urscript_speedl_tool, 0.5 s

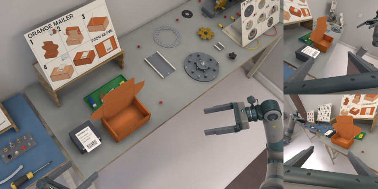R 383 1070 520, -88 47 0, 19 36 92, 128. L -141 1123 308, 56 45 69, 82 -40 -41, 128. Base. Camera 1360, 8 86 51, 100 -9 0

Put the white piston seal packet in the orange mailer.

speedl(in_tool([-0.001, 0.001, -0.001, 0.00, 0.00, 0.00]), a=5) # right
rq_move(0) # right
speedl(in_tool([0.000, 0.001, 0.001, 0.00, 0.00, 0.00]), a=5) # left
rq_move(0) # left
set_base([0.145, -0.040, 0.249])
